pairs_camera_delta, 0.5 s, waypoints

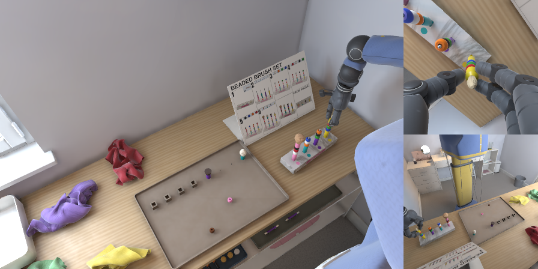R 548 -65 1404, 5 61 79, 28 -77 58, 13, tips 0 -20 176, 15 16 177, -15 16 177. Base. Camera 1258, -6 -61 -79

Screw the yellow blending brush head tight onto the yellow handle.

position x=+2 y=+0 z=+0 rotation rx=-2.7 ry=-32.9 rz=-42.0 grip=+3 thumb thumb_x=+0 thumb_y=+0 thumb_z=+0 index index_x=+0 index_y=+2 index_z=+0 middle middle_x=+0 middle_y=+4 middle_z=+0 | base forward=+0 left=+0 turn_left=+0.0
